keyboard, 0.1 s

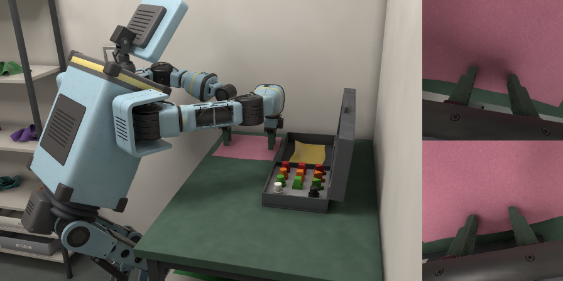R 218 700 1663, -1 100 1, 29 0 96, 46. L 36 698 1722, -1 100 0, -28 0 -96, 45. Base. Camera 718, -2 37 93, 100 5 0

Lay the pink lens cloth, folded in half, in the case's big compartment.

R> f1 w1 L> f2
